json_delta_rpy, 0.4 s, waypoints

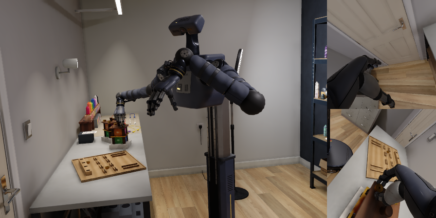R 170 -709 179, 1 2 -100, 55 83 2, 21, tips 15 28 125, 24 64 126, 7 64 125, -9 40 66, -21 39 59. L 457 319 436, 0 0 -100, -100 0 0, 96, tips 15 12 123, 21 -106 124, 4 -106 125, -13 -107 122, -28 -104 102. Base. Camera 1071 1307 625, -52 -84 -16, -84 54 -6

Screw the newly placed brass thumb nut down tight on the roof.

{"right": {"position": {"x": -0.2, "y": 1.0, "z": -1.2}, "rotation": {"roll": 0.0, "pitch": 0.1, "yaw": -21.4}, "grip": 0.04, "thumb": {"thumb_x": 0.9, "thumb_y": 9.3, "thumb_z": -2.4}, "index": {"index_x": -0.8, "index_y": -3.7, "index_z": -1.2}, "middle": {"middle_x": -0.2, "middle_y": -2.6, "middle_z": -1.8}, "ring": {"ring_x": 0.0, "ring_y": 0.0, "ring_z": -3.8}, "little": {"little_x": 1.0, "little_y": 0.0, "little_z": -3.3}}, "left": {"position": {"x": -0.3, "y": 0.6, "z": 0.0}}, "base": {"forward": 0.0, "left": -0.1, "turn_left": 0.0}}
